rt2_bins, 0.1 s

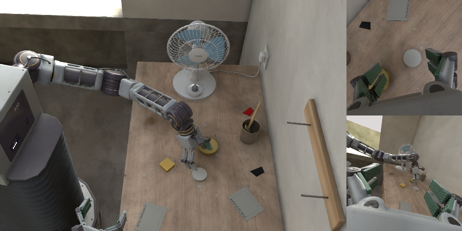R 554 -259 272, 15 99 -7, 99 -15 1, 112. L 793 113 81, 42 -16 -89, -37 -93 -1, 103. Camera 849 -758 1424, -12 61 -78, 98 22 2

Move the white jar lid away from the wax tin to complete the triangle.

0 128 128 128 128 128 128 0 128 123 126 128 128 129 21
